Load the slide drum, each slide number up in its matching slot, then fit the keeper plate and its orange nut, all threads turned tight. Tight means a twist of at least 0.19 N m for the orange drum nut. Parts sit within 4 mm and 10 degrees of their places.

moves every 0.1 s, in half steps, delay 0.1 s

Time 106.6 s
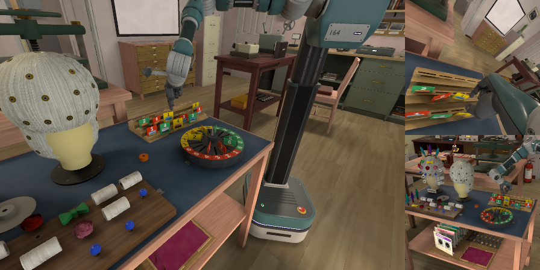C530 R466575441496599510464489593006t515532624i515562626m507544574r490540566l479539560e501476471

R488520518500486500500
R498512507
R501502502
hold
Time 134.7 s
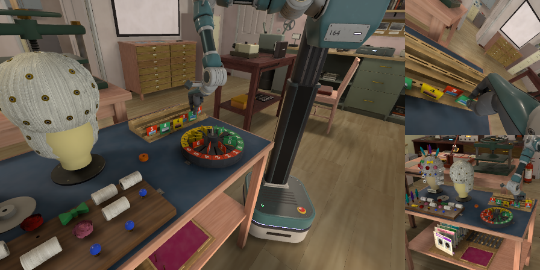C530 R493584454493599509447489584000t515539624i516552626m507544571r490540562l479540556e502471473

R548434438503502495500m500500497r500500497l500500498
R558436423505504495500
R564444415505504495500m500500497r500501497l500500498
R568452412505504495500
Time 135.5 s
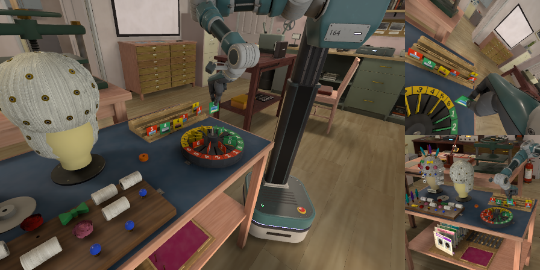C530 R518564422501599515450488586000t515539624i517552626m507544564r490541557l478541552e501490458

R545536443501502498500t502512496r500502499e511544433
R527556470501502498500
R512564491
R504552501
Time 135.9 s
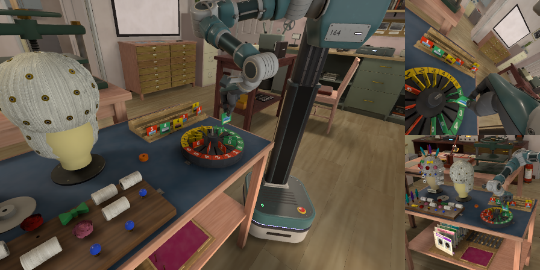C530 R525572412503599517451487586000t515539624i517552626m507545563r490543556l478541551e504499448

R502534501
R502516499
R502504501
hold
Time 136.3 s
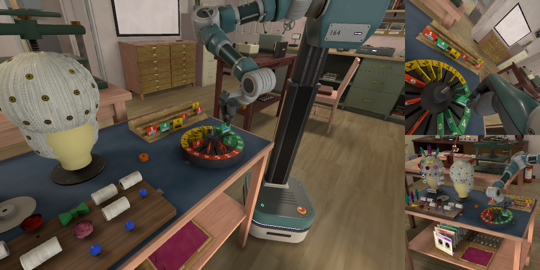C530 R525579412503599516451488586000t515539624i517552626m507545563r490543556l478541551e505501447

hold
hold
R502502501
R502506499
R502508499499498502500
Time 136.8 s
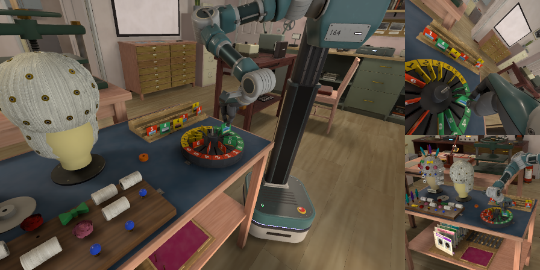C530 R526580412504599516451488586000t515539624i517552626m507545563r490543556l478541551e505501446

R502508501
R502510501
R500510500
R500510500
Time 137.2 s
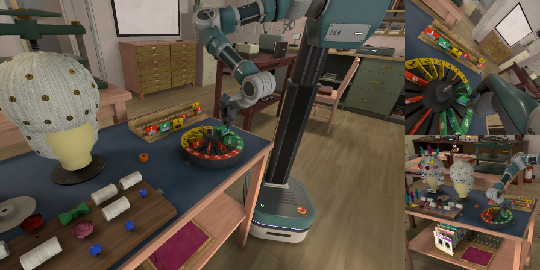C530 R525582411503599516450488586000t515539624i517552626m507545563r490543556l478541551e505502446

R502510501497500505500
R505510503496500507500
R505508505494500508500
R505508505493500506500
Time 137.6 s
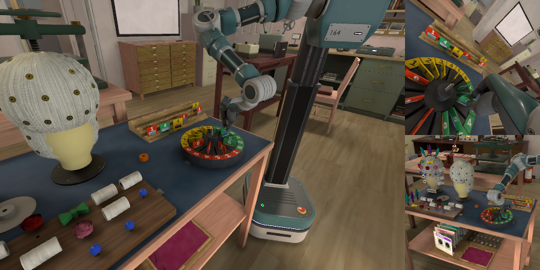C530 R526584412499599513451488586000t515539624i517552626m507545563r490543556l478541551e506503446

R505508505494500508500
R508510506494500508500
R507510504495500505500
R505510503
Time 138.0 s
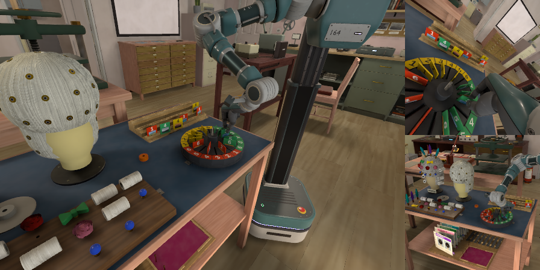C530 R526587412494599509451489587000t515539624i517552626m507545563r490543556l478541551e506504446

R502510501
R501510502501500502500
R502508501
hold
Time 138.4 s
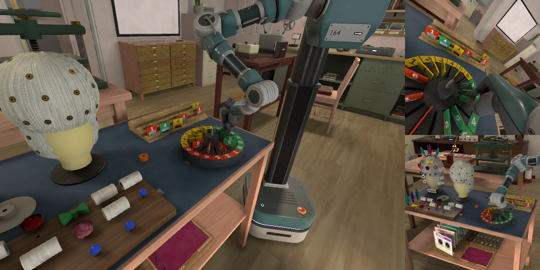C530 R526589412493599509451489587000t515539624i517552626m507545563r490543556l478541551e506506445

R502500501
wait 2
Rt501507498i501493498
R502498501t500501500i500499500
Rt500499500i500501500
R502496501t500499500i500501500
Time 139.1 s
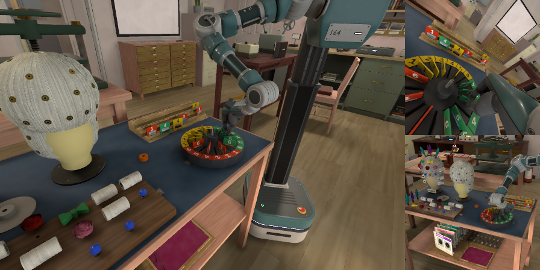C530 R526589412493599509451489587000t515538625i516553626m507545563r490543556l478541551e506506445

R502490501t500498500i500502500
R501482502t500498499i499504500
R498466509t500493499i498513499m500499503r500498502l500499502
R493454520500498500500t500493499i498516499m500499507r500499504l500499503
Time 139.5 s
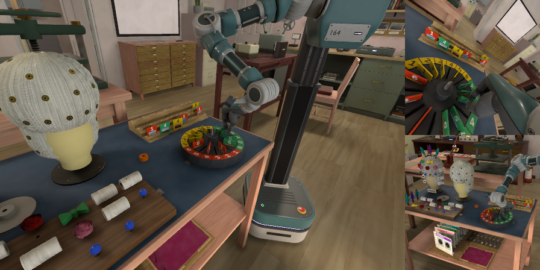C530 R526585413493599509451489587000t515534624i516554626m507545563r490543556l478541551e505503447

R480452549500494500500t500495500i499510498m500498508r500498507l501498506
R467460577500490500500t500500501i499503500m500500503l500500504
R456470599500488500500i500498501m500500502r500500504l500500502
R452480608500488500500t500502500m500500502r500500502l500500502
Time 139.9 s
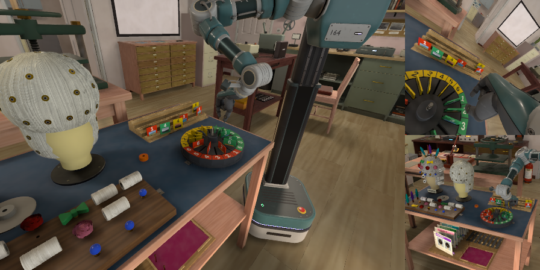C530 R518576430493599508445489583008t515531625i515563626m507543570r490541563l478540556e501490460

R452488610500488500500i500498500m499501503r500500502
R452494610500488500500m499500502
R452498610500488500500m500500502r500500502l500500502
R452502610502486499500m500500502r500499501
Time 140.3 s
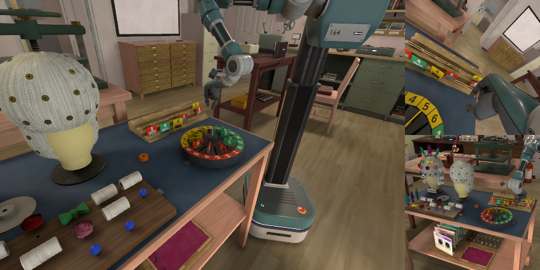C530 R508575451492599507438489578006t515531624i515562626m506543573r490541565l478540558e502471474

R452506608502486499500r500499501e518436537
R454508601500488500500l501499501
R461510587500490500500
R469510572500492500500
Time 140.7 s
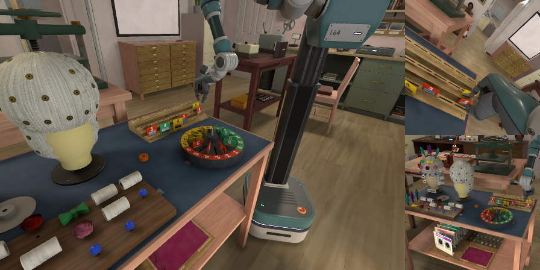C530 R498577472492599507431490572006t515531624i515562626m506544574r490540566l479539560e505458480

R481510546
R488508526501498502500
R497506511
hold
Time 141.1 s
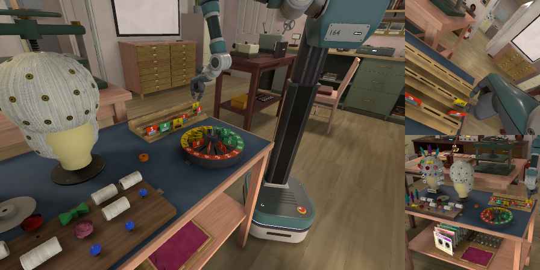C530 R495579479491599506430489570006t515531624i515562626m506544574r490540566l479539560e506457480

hold
hold
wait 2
R502508499
R502516499
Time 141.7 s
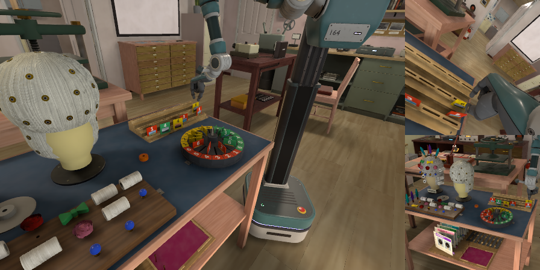C530 R495580479491599507430489570006t515531624i515562626m506544574r490540566l479539560e505458480

R502522499
R504526499
R502520499
R502514499t500502500i500497500
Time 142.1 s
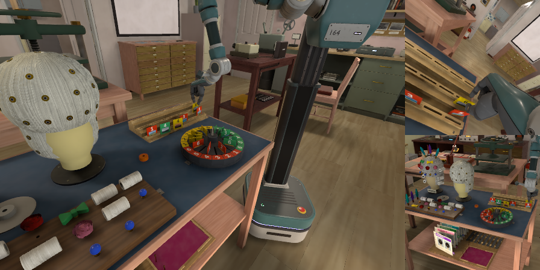C530 R495585479491599507430489570006t515531624i515562626m506544574r490540566l479539560e504463478

R502506499t500504500i500495500
R504504499t500504500i500495500
Rt500504500i501494500
Rt500504500i501494500
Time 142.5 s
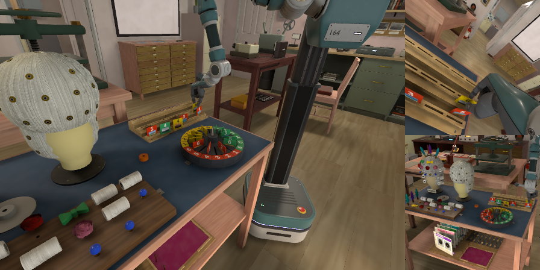C530 R495586479491599507430489570000t515535624i516557626m506544574r490540566l479539560e503464477

Rt500504500i501494500
Rt500504500
Rt500501500
Rt501504498i501494498l500500499
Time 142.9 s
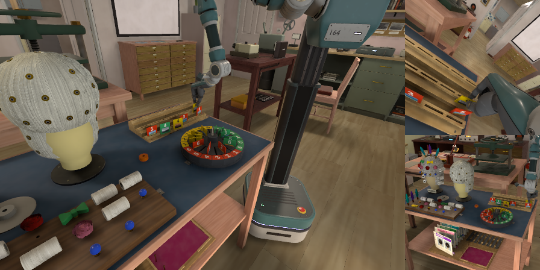C530 R495586479491599507430489570000t515538625i517553626m506544574r490540566l479539560e503464477

Rt501508497i502490496m500500497r500500497l500500498
Rt501512496i502488495l501500497
Rm500500497r500500497
Rm500500497r500500497l501501497
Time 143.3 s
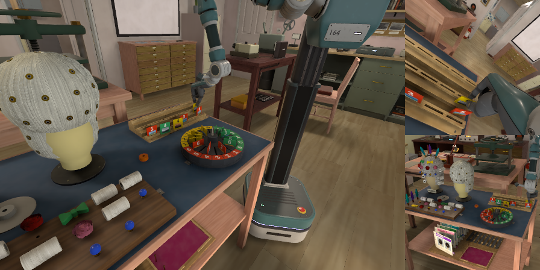C530 R495586479491599507430489570000t515539624i517551625m506544571r491540563l479539557e503464477

Rm500500497r500500497
R502498499m500500497r500500497l500500498
R502488499m500500497r500500497l500500498
R502474499
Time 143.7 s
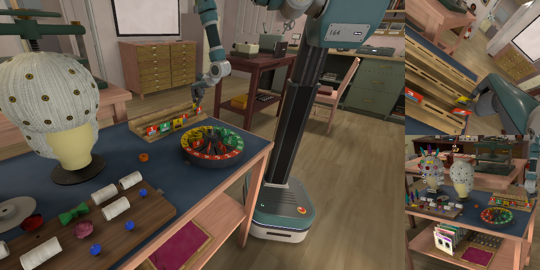C530 R495585479491599507430489570000t515539624i517552625m506544568r491540560l479539554e504463478

R501456498500498500500m500500497r499501497l500501498
R505440488502494499500
R512438458504484499500t502511496m500500497l500501498
R519448425503474497500e511480512
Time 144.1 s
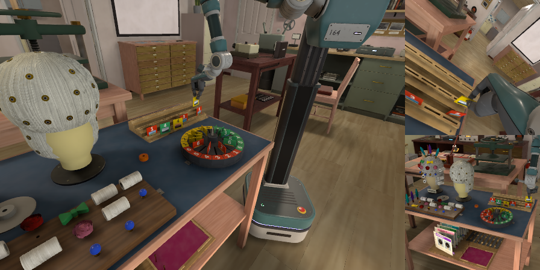C530 R496574475491599508426488566000t515539624i517552625m506544565r490540557l479540552e507454481

R526470396505464497500m500501498r500501499l500501499e496512501
R530488378505456497500
R532502372506454498500
R532510372506454498500r500502499
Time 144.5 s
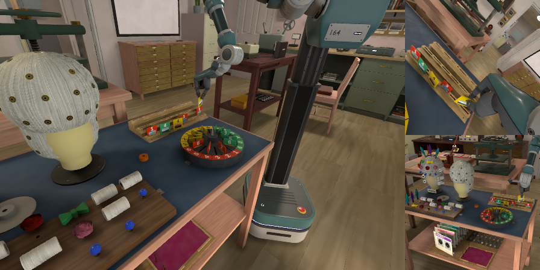C530 R502570451491599509409488541000t515539624i517552625m506545563r490541556l478541551e504460478

R533518373506454498500
R532524380506456500500
R529526397504462501500
R524526417504470501500
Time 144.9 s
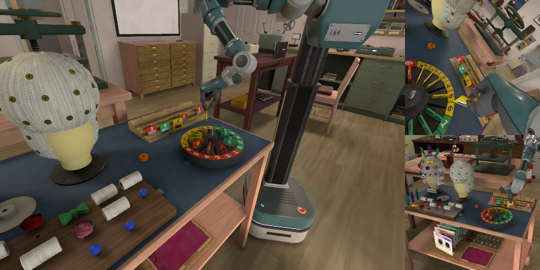C530 R508575426489599512401488510000t515539624i517552625m506545563r490543556l478541551e501479469

R515524446502480501500
R509522473500490500500
R504512493
hold
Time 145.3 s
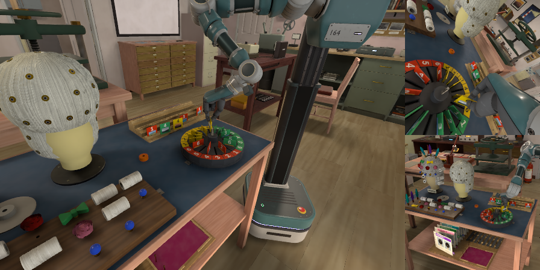C530 R510579418488599512401487500000t515539624i517552625m506545563r490543556l478541551e501486465

hold
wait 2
R502502501
R502506501499504502500
R502508501
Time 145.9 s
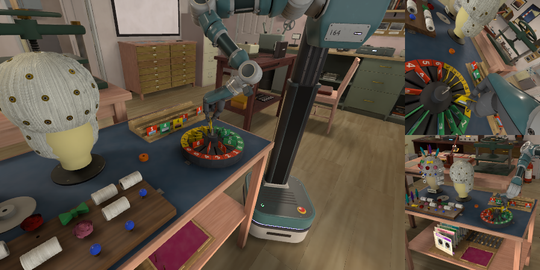C530 R510580418487599511401487502000t515539624i517552625m506545563r490543556l478541551e501487465

R502510501500502500500
R502510501
R504508499
R504508499498500501500
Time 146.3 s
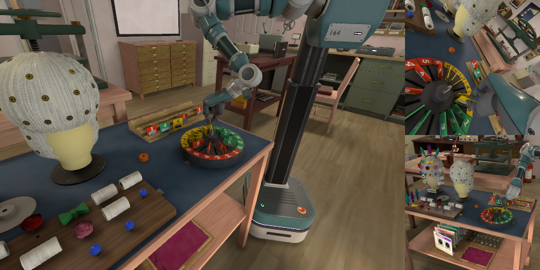C530 R510582418487599511401487503000t515539624i517552625m506545563r490543556l478541551e501489464

R502510501494500500500
R502510506491500498500
R500508508491500498500
R502508508491500498500
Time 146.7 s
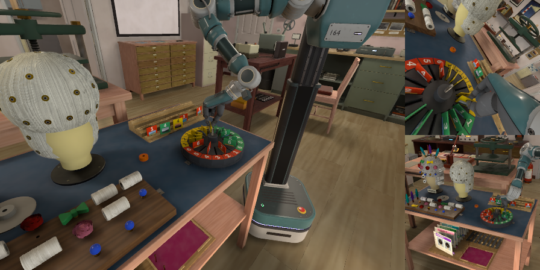C530 R510584419488599506401488503000t515539624i517552625m506545563r490543556l478541551e501488465

R502510506490500501500
R502510506490500501500
R502510506494500500500
R501510504
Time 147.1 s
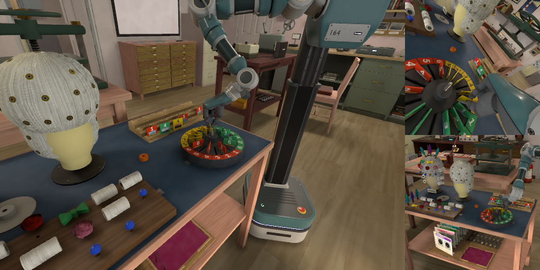C530 R510586419489599500401489504000t515539624i517552625m506545563r490543556l478541551e501488465

R502510501
R502508499
R502506499
hold
